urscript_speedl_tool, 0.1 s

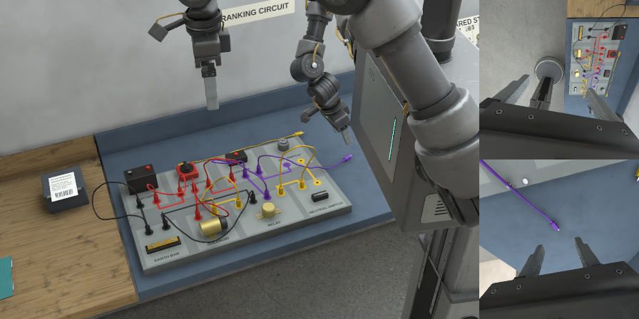R 271 1032 1380, 35 93 14, -37 0 93, 59. L -87 546 903, 0 100 0, -12 0 99, 110. Base. Camera 1135, -3 63 78, 100 5 0

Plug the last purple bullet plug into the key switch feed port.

speedl(in_tool([0.033, -0.010, 0.094, 0.08, -0.63, 0.07]), a=5) # right
rq_move(175) # right
speedl(in_tool([0.000, 0.000, 0.000, 0.00, 0.00, 0.00]), a=5) # left
rq_move(0) # left
set_base([0.000, 0.000, 0.00])
